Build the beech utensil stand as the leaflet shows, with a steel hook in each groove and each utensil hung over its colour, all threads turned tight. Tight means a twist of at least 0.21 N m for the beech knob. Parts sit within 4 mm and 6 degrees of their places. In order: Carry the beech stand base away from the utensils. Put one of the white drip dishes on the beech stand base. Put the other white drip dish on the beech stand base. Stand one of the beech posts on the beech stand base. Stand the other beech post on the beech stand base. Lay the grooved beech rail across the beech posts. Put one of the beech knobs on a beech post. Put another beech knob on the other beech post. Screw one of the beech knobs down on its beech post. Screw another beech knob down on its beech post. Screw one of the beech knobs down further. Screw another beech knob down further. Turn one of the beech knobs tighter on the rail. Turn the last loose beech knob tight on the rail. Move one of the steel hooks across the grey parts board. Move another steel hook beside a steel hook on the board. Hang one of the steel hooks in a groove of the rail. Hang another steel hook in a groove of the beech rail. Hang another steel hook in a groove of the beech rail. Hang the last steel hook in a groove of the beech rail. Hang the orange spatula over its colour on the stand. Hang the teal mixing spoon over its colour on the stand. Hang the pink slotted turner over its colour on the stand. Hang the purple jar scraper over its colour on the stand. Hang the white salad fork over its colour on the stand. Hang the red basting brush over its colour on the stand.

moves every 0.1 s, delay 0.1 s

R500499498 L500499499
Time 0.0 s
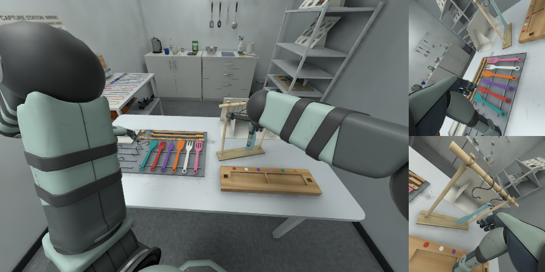C542 R545586345500600501548500588081t513490603i518589604m503590605r489590602e549524256 L426595338501600500452500412080t513510603i518411604m503410605r489410602e455513290 E528541

E490505
E465517
L501499498 E434533
R501500499 E410544
E405547
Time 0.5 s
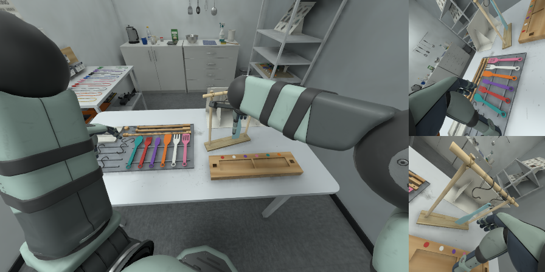C548 R518583354499600500528500596081t513490603i518589604m503590605r489590602e541522267 L403592321501600500473500404080t513510603i518411604m503410605r489410602e443511281 E516547

E423538
hold
hold
hold
hold
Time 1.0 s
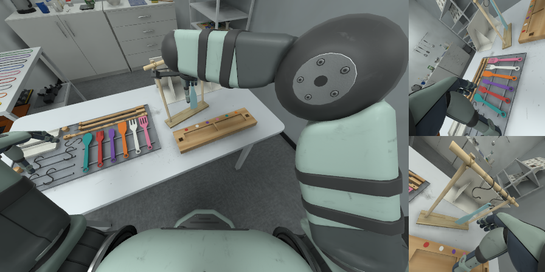C556 R484580356499600500501500600081t513490603i518589604m503590605r489590602e529519279 L382590294501600500499500400080t513510603i518411604m503410605r489410602e430508266 E500555

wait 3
R501498499 L501498499
R501493499e499495501 L501493499e499495501
R501486498e499487501 L501486499e499487501
R501478498e499481501 L501479499e499480501
R502473498e499479500 L501473498e501478499
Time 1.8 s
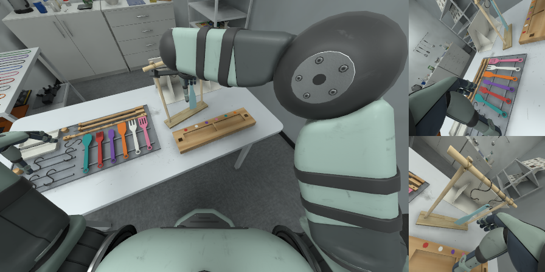C556 R484580356499600500501500600081t513490603i518589604m503590605r489590602e529518279 L382589294501600500499500400080t513510603i518411604m503410605r489410602e431506265 E500555

R501474499e499479500 L501473499e501478499
R501476499e498480500 L501476499e500479500
R501479499e498480501 L501479499e499480501
R501479499e499481501 L501479499e499480501
R501479499e499480501 L501479499e499480501
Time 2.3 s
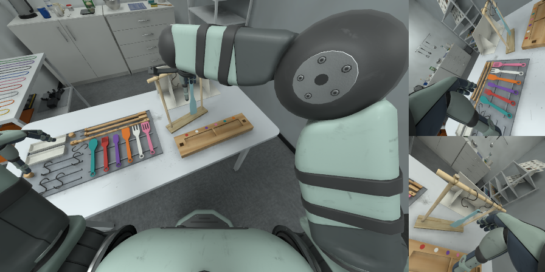C556 R484579356499600500501500600081t513490603i518589604m503590605r489590602e529518278 L382588294501600500499500400080t513510603i518411604m503410605r489410602e431506265 E500555

R501478499e499480501 L501478499e500480501
R502480499e499481501 L502479499e499480502
R501484499e499481503 L501483499e497481503
R501491499e500488503 L501491499e496488504
hold
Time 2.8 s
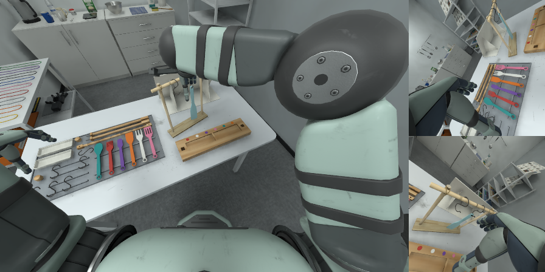C556 R484580356499600500501500600081t513490603i518589604m503590605r489590602e529519279 L382589294501600500499500400080t513510603i518411604m503410605r489410602e430507266 E500555

hold
hold
hold
hold
R501497498 L501496498
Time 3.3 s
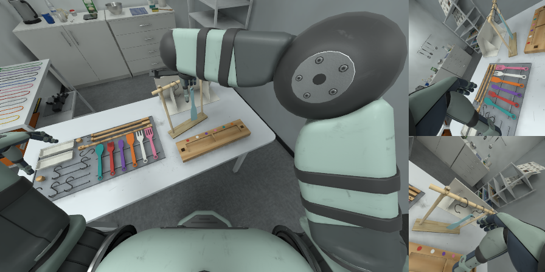C556 R484580356499600500501500600081t513490603i518589604m503590605r489590602e529519279 L382590294501600500499500400080t513510603i518411604m503410605r489410602e430508266 E500555

R501491499e499492501 L501490499e499492501
R501483499e499484501 L501483499e499483501
R502476498e499479501 L501476499e500478501
R502472498e499479499 L502472498e502478499
R501474499e498479500 L502474498e501478499
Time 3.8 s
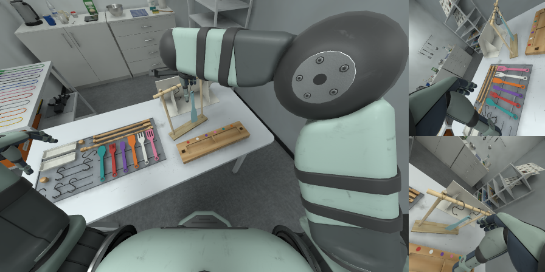C556 R484579356499600500501500600081t513490603i518589604m503590605r489590602e529518278 L382589294501600500499500400080t513510603i518411604m503410605r489410602e431506265 E500555

R501477499e498480501 L501477499e499479500
R501479499e499480501 L501479499e498480502
R501478499e499480501 L501478499e499480501
R501479499e499480501 L501478499e499480501
R502478498e499480501 L501478499e499479501
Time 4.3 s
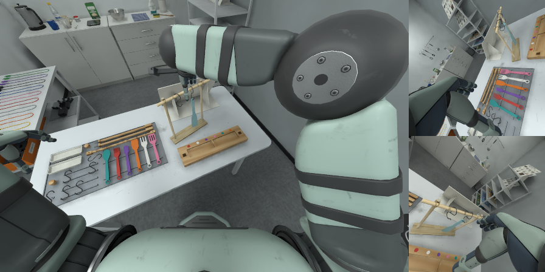C556 R484579356499600500501500600081t513490603i518589604m503590605r489590602e529518278 L382588294501600500499500400080t513510603i518411604m503410605r489410602e431506265 E500555

R502480498e499480501 L501480498e498480502
R501485499e499482503 L502485498e496482504
R501493499 L501493499
hold
hold
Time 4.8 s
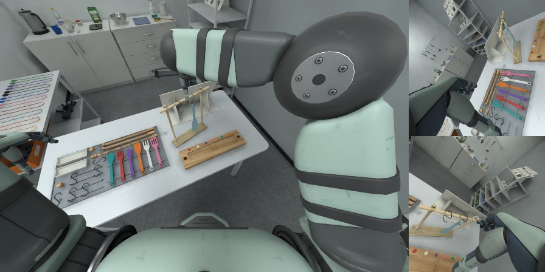C556 R484581356499600500501500600081t513490603i518589604m503590605r489590602e529519279 L382590294501600500499500400080t513510603i518411604m503410605r489410602e430508266 E500555

hold
hold
L502498498
Rr500499500
Ri501500500m501500500r500485501
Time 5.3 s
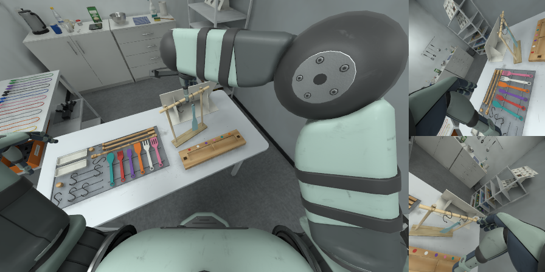C556 R484580356499600500501500600081t513490603i518589604m503590605r489590602e529519279 L382590294501600500499500400080t513510603i518411604m503410605r489410602e430508266 E500555

Ri502500500r501459492
Rm502500500r502447467
Rr502460457
Rr502482464
hold
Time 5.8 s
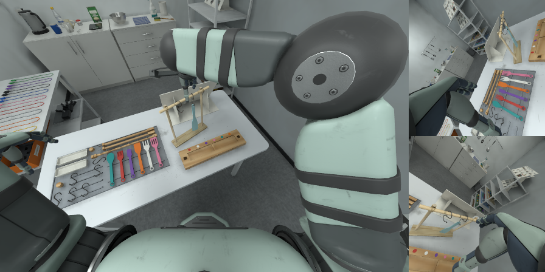C556 R484580356499600500501500600081t513490603i520589604m505590605r491534568e529519279 L382590294501600500499500400080t513510603i518411604m503410605r489410602e430508266 E500555

Rr500499494
R502500498t500501500i500496501m500499500r500500496
R504504496t500504501i500493501m500495500
R507510493t500508501i500490501m500492500
R514520488t500508501i500495500m500489500
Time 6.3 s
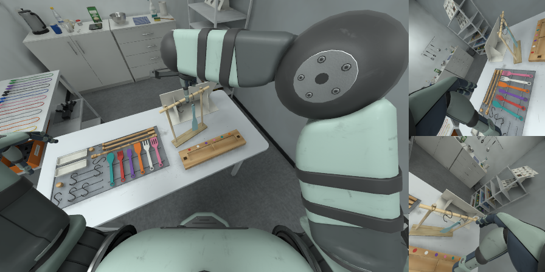C556 R484582355500600500501500600081t513492604i520584605m505587605r492533556e531519279 L382590294501600500499500400080t513510603i518411604m503410605r489410602e430508266 E500555

R521530483t500507501i500496500m500494500
R525538480t500505500i500496500m500495500
R526541478t500505500m500496500
R527543477t500502500i501500500m500499500
R527543477t500509500i500496500m500495499r500501499
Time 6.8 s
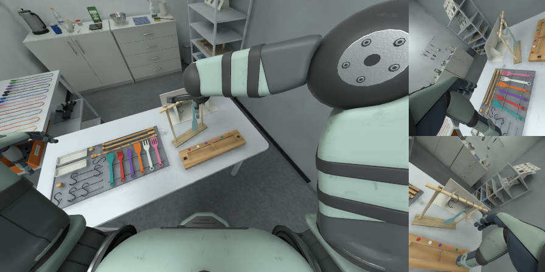C556 R495600346499600500501500600062t513502605i520576605m505577605r492533556e541518282 L382590294501600500499500400080t513510603i518411604m503410605r489410602e430508266 E500555

R527543477t500501500i500499500m500499500
R527543477t500507500i500497500m500496500r500500499
R527543477t500497500i500501500m500501501
R527543477500499500500m500501500
R526543477r500500501e507521519
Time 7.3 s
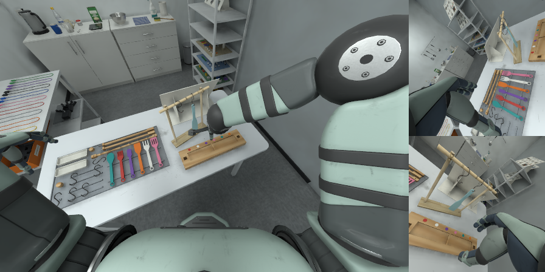C556 R509624335500600500501500600056t513506605i520575606m505574605r492534555e546524288 L382590294501600500499500400080t513510603i518411604m503410605r489410602e430508266 E500555

R526543477
R527543478
R527543478
R526543477
R526542477
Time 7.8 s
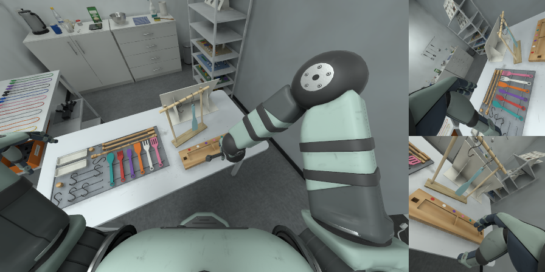C556 R523648324500600500500500600060t513503605i520575606m505576605r492534556e548539299 L382590294501600500499500400080t513510603i518411604m503410605r489410602e430508266 E500555

R526542478
R526543478
R525541479
R523536481e517539509
R517526486
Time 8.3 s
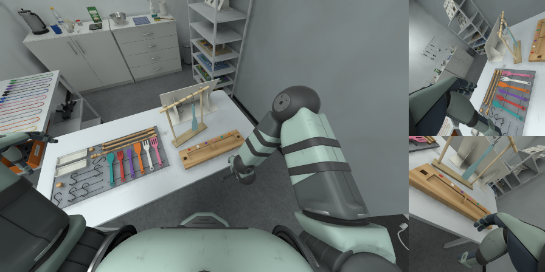C556 R536670312500600500500500600060t513503605i520575606m505576605r492534556e553561306 L382590294501600500499500400080t513510603i518411604m503410605r489410602e430508266 E500555

R511517490
R505508495
hold
hold
hold
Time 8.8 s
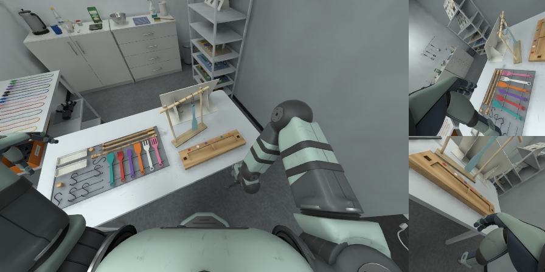C556 R540677309500600501500499600060t513503605i520575606m505576605r492534556e555566307 L382590294501600500499500400080t513510603i518411604m503410605r489410602e430508266 E500555

hold
hold
R501500498
R501499498
R501499498
hold
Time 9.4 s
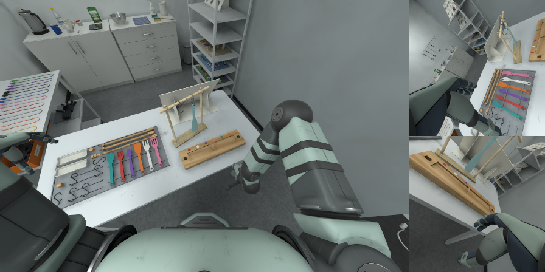C556 R540677309500600501500499600060t513503605i520575606m505576605r492534556e555566307 L382590294501600500499500400080t513510603i518411604m503410605r489410602e430508266 E500555

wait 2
L501500500499500500500
L501502503497499499500
L502504507495498497500e501503504
L502506511492498496500e501504505
L502507515490497496500e501505508
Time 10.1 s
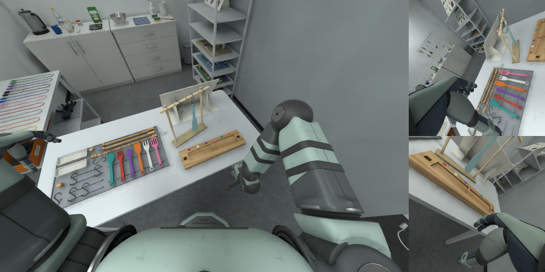C556 R540677309500600500500500600060t513503605i520575606m505576605r492534556e555566307 L382591297505600493501493400080t513510603i518411604m503410605r489410602e430509267 E500555

L503509520489495496500e502506512
L504510526488493496500e502507513
L506510531487491497500e503508515
L509509537488489498500e504509516
L514509544489487499500e504510517
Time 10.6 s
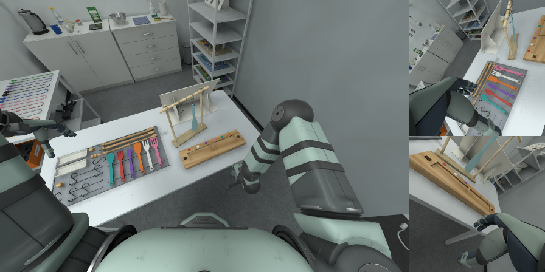C556 R540677309500600501500499600060t513503605i520575606m505576605r492534556e555566307 L385597311514595472514470406080t513510603i518411604m503410605r489410602e431512274 E500555

L519508551490485499500e505512517
L526507556492482500500e505513518
L533506559495480500500e506513518
L540503561498478500500e507513517
L548501561500476498500e507514517
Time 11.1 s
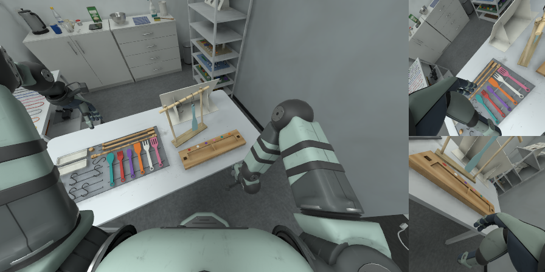C556 R540677309500600501500499600060t513503605i520575606m505576605r492534556e555566307 L400601341526590465543457420080t513510603i518411604m503410605r489410602e434519283 E500555

L555498559502474496500e507515517
L560494555504472494500e508515516
L562491550504471491500e508516515
L563487543504470489500e507515514
L561485537504470487500
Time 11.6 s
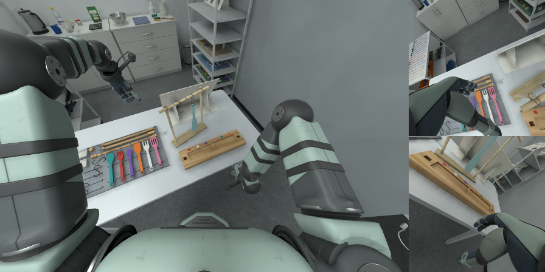C556 R540677309500600500500500600060t513503605i520575606m505576605r492534556e555566307 L432597370550586488571452448080t513510603i518411604m503410605r489410602e438526290 E500555

L558482530503470485500
L553481524501470484500
L547481517499472484500
L540482512498475484500
L533483509498478485500
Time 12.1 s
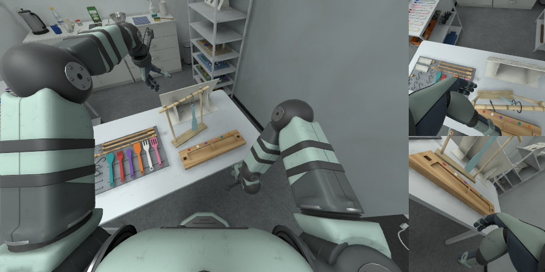C556 R540677309500600500500500600060t513503605i520575606m505576605r492534556e555566307 L459587384570569520572431488080t513510603i518411604m503410605r489410602e442531294 E500555

L526485505497481487500
L521487502497484488500
L515490501497488491500
L509493500497492494500
L505496499499496497500
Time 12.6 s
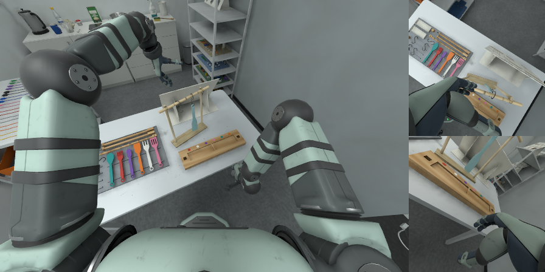C556 R540677309500600501500499600060t513503605i520575606m505576605r492534556e555566307 L469581387574557536558419510080t513510603i518411604m503410605r489410602e443534296 E500555

hold
hold
L500499498500500500500
hold
B501499501
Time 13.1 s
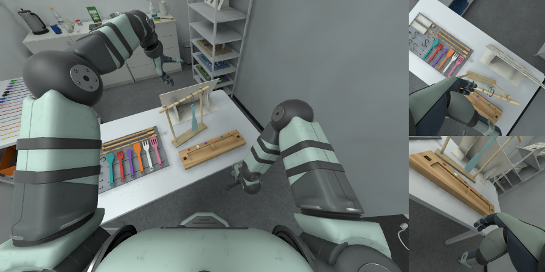C556 R540677309500600501500499600060t513503605i520575606m505576605r492534556e555566307 L470580387574556537557419511080t513510603i518411604m503410605r489410602e443534296 E500555

B504495505
B511487511
B518479519
R502501501499500501500 B525472526
B531465532
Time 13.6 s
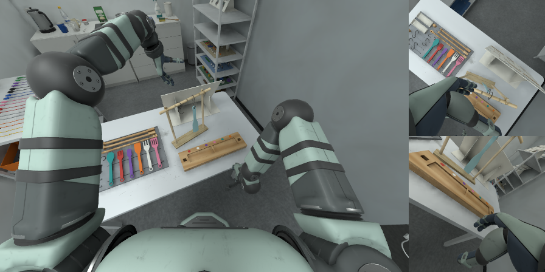C556 R540677309500600500500500600060t513503605i520575606m505576605r492534556e556565308 L470581388574556537557418510080t513510603i518411604m503410605r489410602e445534298 E500555

L502500500 B537459537
B541455542
B544452546
B546450548
B547450548
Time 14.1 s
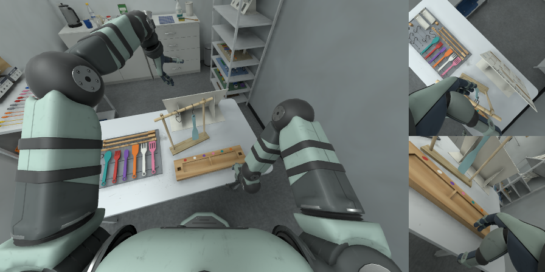C556 R540677309500600500500500600060t513503605i520575606m505576605r492534556e555565307 L470581387574556537557419511080t513510603i518411604m503410605r489410602e443534297 E500555

B547450547
B545451546
B542454544
B538459539
B533463534
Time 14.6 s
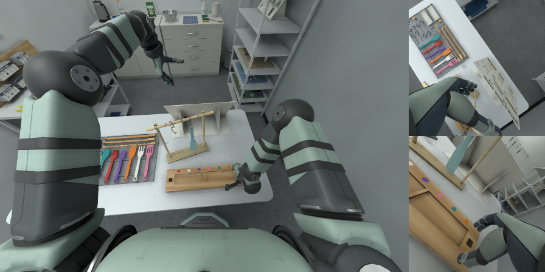C556 R539677308499600500500500600060t513503605i520575606m505576605r492534556e554565306 L470581387574557537557419511080t513510603i518411604m503410605r489410602e442533296 E500555

B527470528
B520477522
B514484515
hold
hold
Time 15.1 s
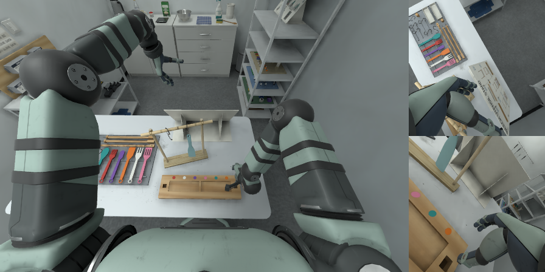C556 R539677308499600500500500600060t513503605i520575606m505576605r492534556e554565305 L469581386574557537557419511080t513510603i518411604m503410605r489410602e442533295 E500555

hold
hold
R500500500
hold
hold
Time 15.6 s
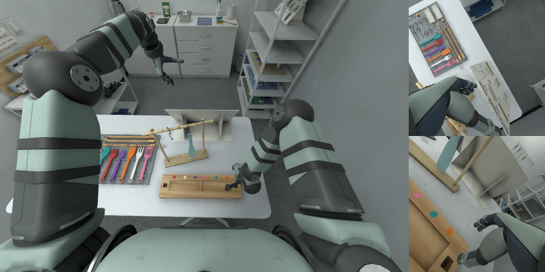C556 R540677309500600500500500600060t513503605i520575606m505576605r492534556e555565307 L470581387574556537557419511080t513510603i518411604m503410605r489410602e443534296 E500555

hold
hold
hold
hold
hold
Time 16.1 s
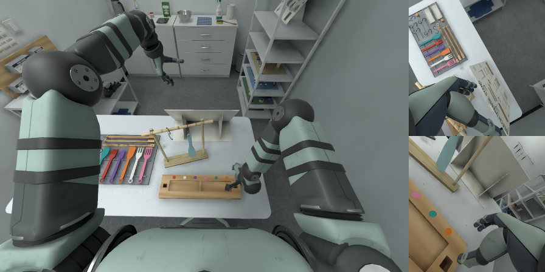C556 R540677309500600500500500600060t513503605i520575606m505576605r492534556e555565307 L470580387574556537557419511080t513510603i518411604m503410605r489410602e443533296 E500555

Lr500503501
Li501500500m501500500r500520500
Li502500500r501549484
Lm502500500r502552463
Lr502535457
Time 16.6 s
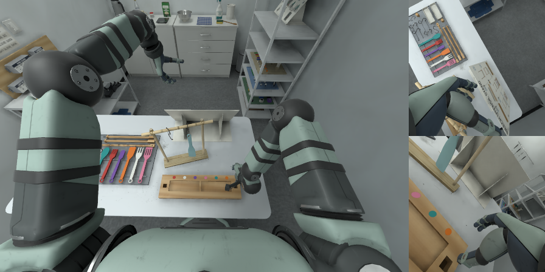C556 R540677309500600500500500600060t513503605i520575606m505576605r492534556e555565307 L470581387574557537557419511080t513510603i519411604m504410605r490455589e443533296 E500555

hold
hold
Lr500501495
R500501498 L499501497t500498501i500505501m500502500r500500496
R503506496 L494504495502502502500t500494501i500509501m500506500
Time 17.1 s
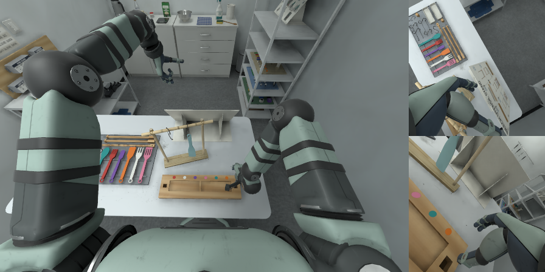C556 R540677308500600500500500600060t513503605i520575606m505576605r492534556e555565307 L470581387574557537557419511080t513510603i520412605m505411605r491467557e443533296 E500555

R506511495500501500500 L488507493505504505500t500491501i500511501m500509500
R506513494 L480513489509506508500i500505500m500511500
R505511494500501499500 L474517485511507510500t500495500i500504500m500505500
R503506496 L471520483511508511500t500495500i500503500m500505500
R501501498501501500500 L470521484512509511500t500493501i500503500
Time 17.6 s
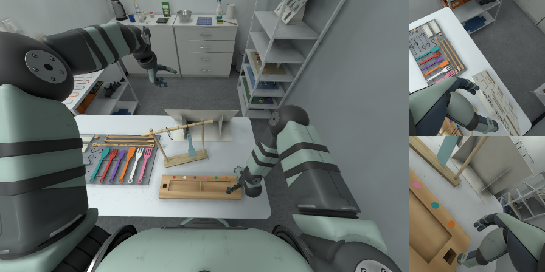C556 R543683306500600500501500600060t513503605i520575606m505576605r492534556e555571307 L459589382569561538568428492065t513500604i520423605m505422605r491467556e437524289 E500555

L470523484512510511500t500499500i501500500m500501500
R499500499500500500500 L470524484511511511500t500497500i500501500m500501500
L470526483511512510500t500485499i500507500m500507499r500499498
L470528482511512509500t500499500i500501500m500501500r500499500
R500499499 L470529481510513509500i500499500
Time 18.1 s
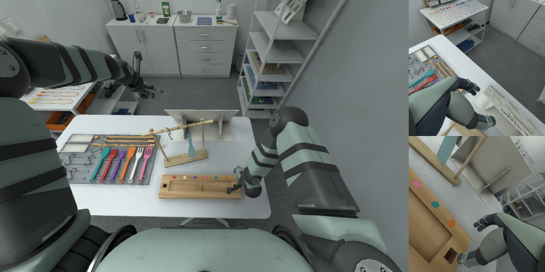C556 R543683307500600500502500600060t513503605i520575606m505576605r492534556e556572307 L443602373565566538576446463049t513489605i520428606m505427605r491466555e430520283 E500555

L471531480509514509500t500508500r500500501
L472533480508515508500
L472536479507516507500
L473538479506517506500
L474539478505517505500
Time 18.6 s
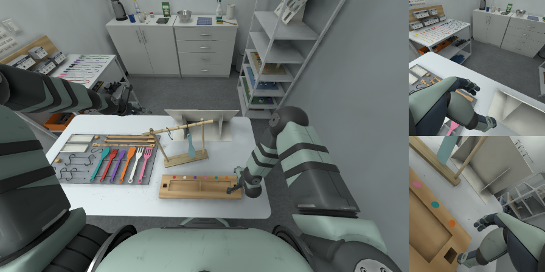C556 R543683307500600500502500600060t513503605i520575606m505576605r492534556e556571307 L428621363566570529567463436059t513497605i520425605m505424605r491466556e417527284 E500555

L475540478503518504500
L478540478502519503500
L481540477500519503500
L484539477500519504500
L488539477500519505500
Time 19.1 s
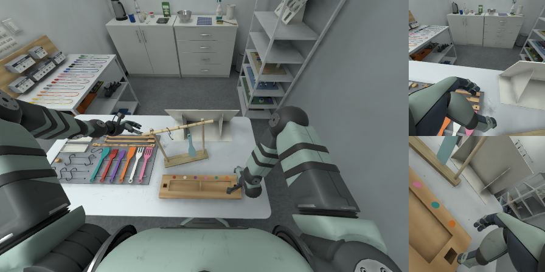C556 R543683307500600500502500600060t513503605i520575606m505576605r492534556e556571307 L416643351568573508544469415060t513497605i520425605m505424605r491466556e404544287 E500555

L493538476500518506500
L498536474500517508500e501527512
L503534472501516509500
L510532471502515511500
L515529471503514512500
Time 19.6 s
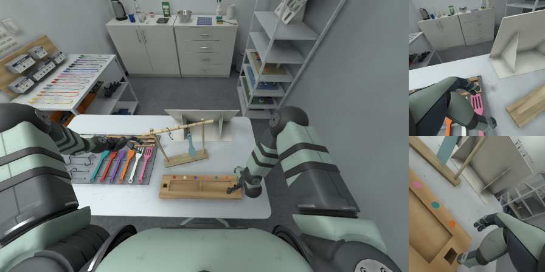C556 R543683307500600500502500600060t513503605i520575606m505576605r492534556e556571307 L415663337556583490520475405060t513497605i520425605m505424605r491466556e404556292 E500555

L521526470504512514500
L526524470505511515500
L531520470505510516500
L534517471506508516500
L536515472506506516500
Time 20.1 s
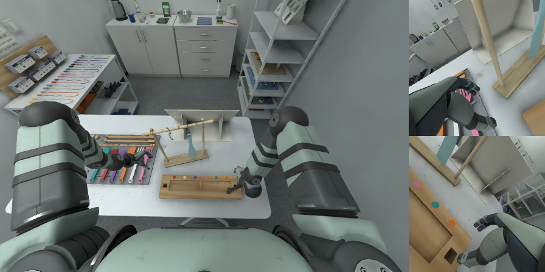C556 R543683307500600500502500600060t513503605i520575606m505576605r492534556e556571307 L428676322529595490506487401060t513497605i520425605m505424605r491466556e415560300 E500555

L537514472507506517500
L536512474507506516500
L533511476506505514500
L524507482504503510500
L515504489503502507500
